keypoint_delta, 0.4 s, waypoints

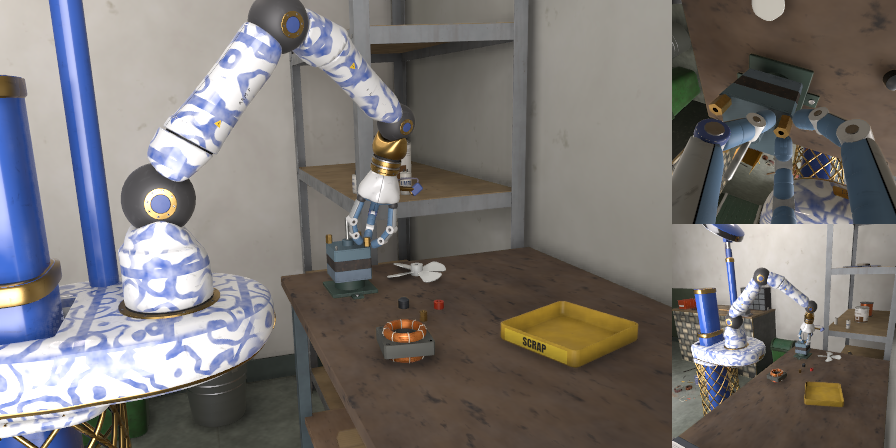R 53 301 1221, -25 96 15, -9 13 -99, 20, tips 0 -18 147, 16 9 147, -16 9 147. Base. Camera 420, -1 21 98, 100 5 0

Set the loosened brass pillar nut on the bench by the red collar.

R500500500493500480508498521t500504500i492496500m507496500
